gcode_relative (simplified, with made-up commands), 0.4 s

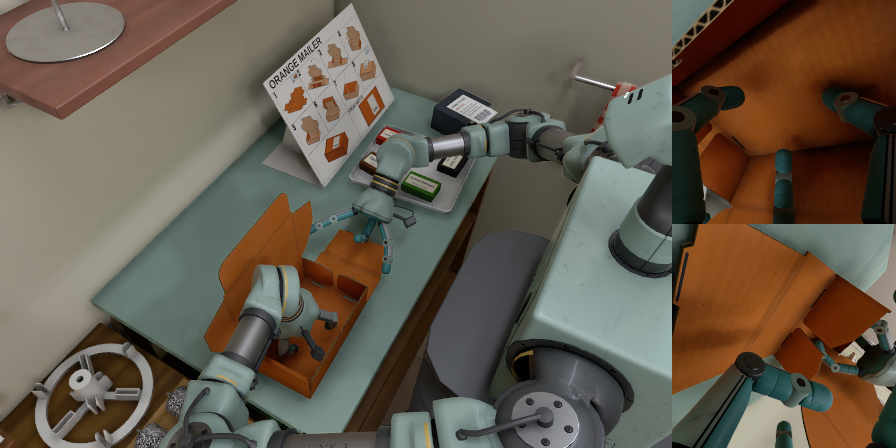R 445 -141 36, 2 77 -64, -6 64 77, 142, tips 0 30 102, 84 48 136, -96 56 128. L 445 58 31, 1 -29 -96, -3 96 -29, 77, tips 0 46 147, 41 -23 147, -40 -24 147. Base. Camera 137 451 933, 33 -55 -76, -86 -51 -1

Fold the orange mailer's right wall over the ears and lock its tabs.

T1 G91 G1 X0.3 Y-0.1 Z-0.2
T2 G91 G1 X0.1 Y-0.2 Z0.0 A0.0 B0.0 C0.0 S85.9
T2 M100 (thumb) 0.0 0.0 -0.9
